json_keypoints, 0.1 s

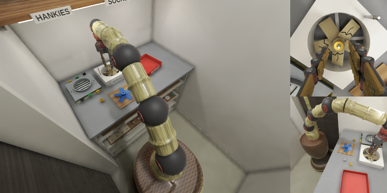R 793 -134 912, 0 0 -100, -73 -69 0, 42. Base. Camera 36 142 1512, 45 -39 -80, -65 -76 0
{"arm": {"points": [792.6, -133.5, 1032.2, 815.3, -112.8, 912.2, 770.5, -155.0, 912.2]}, "base": [0.0, 0.0, 0.000]}

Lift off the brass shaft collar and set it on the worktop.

{"arm": {"points": [792.4, -133.8, 1025.5, 813.0, -115.2, 905.5, 772.6, -153.2, 905.5]}, "base": [-0.1, -0.1, 0.000]}
